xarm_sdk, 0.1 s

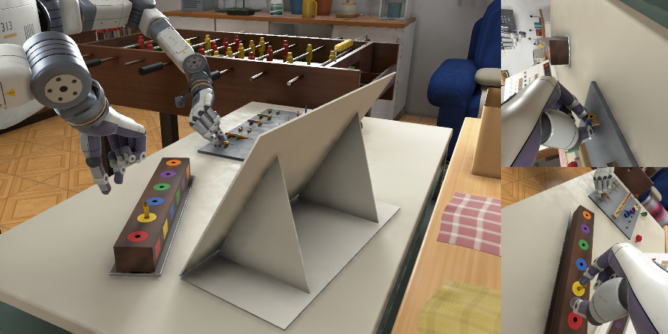R 398 -302 134, 0 0 -100, 25 97 0, 10, tips 15 29 124, 15 64 125, 6 43 74, -10 40 66, -22 39 60. L 510 183 24, 65 -29 -71, 41 91 0, 0, tips 15 -37 125, 16 -56 126, 7 -44 73, -10 -40 65, -21 -39 59. Base. Camera 651 -969 448, -5 92 -40, 100 5 0
right.set_servo_cartesian([398.2, -302.3, 133.8, -179.9, -0.1, 165.6])
right.set_gripper_position(85)
right.move_thumb(15.2, 29.3, 124.2)
right.move_index(15.4, 64.5, 125.4)
right.move_middle(6.1, 43.4, 74.1)
right.move_ring(-10.0, 40.5, 66.2)
right.move_little(-21.5, 38.8, 59.9)
left.set_servo_cartesian([510.4, 182.7, 23.7, 179.7, 44.9, 155.7])
left.set_gripper_position(0)
left.move_thumb(14.8, -37.3, 125.0)
left.move_index(16.0, -55.7, 126.1)
left.move_middle(6.6, -43.7, 72.7)
left.move_ring(-9.9, -40.0, 65.0)
left.move_little(-21.2, -39.1, 58.8)
base.move(0.0, 0.0, 0.0)

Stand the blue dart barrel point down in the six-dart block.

right.set_servo_cartesian([398.4, -302.4, 133.9, -179.9, -0.1, 165.6])
right.set_gripper_position(83)
right.move_thumb(15.2, 29.1, 124.2)
right.move_index(15.4, 64.4, 125.0)
right.move_middle(6.0, 43.4, 73.6)
right.move_ring(-10.1, 40.8, 65.8)
right.move_little(-21.1, 38.8, 60.2)
left.set_servo_cartesian([510.2, 182.1, 28.3, 179.7, 44.9, 155.7])
left.move_thumb(15.6, -47.2, 122.3)
left.move_index(17.9, -46.0, 123.4)
left.move_middle(6.6, -43.6, 69.8)
left.move_ring(-9.9, -40.0, 62.1)
left.move_little(-20.6, -39.1, 55.9)
